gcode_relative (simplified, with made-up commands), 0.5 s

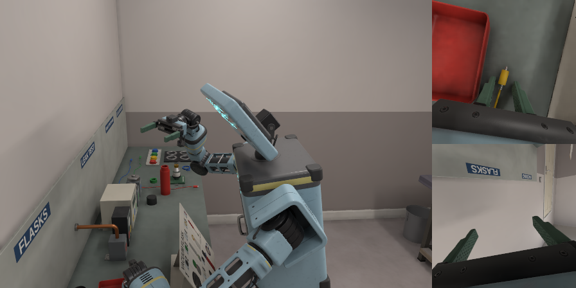R 423 -146 1396, 58 81 -7, -81 57 -11, 110. L 465 69 817, 7 -41 -91, -99 -16 0, 34. Base. Camera 228 1062 1776, -3 -95 -32, -100 2 2

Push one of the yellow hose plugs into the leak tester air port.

T2 G91 G1 X0.4 Y-0.1 Z-0.6
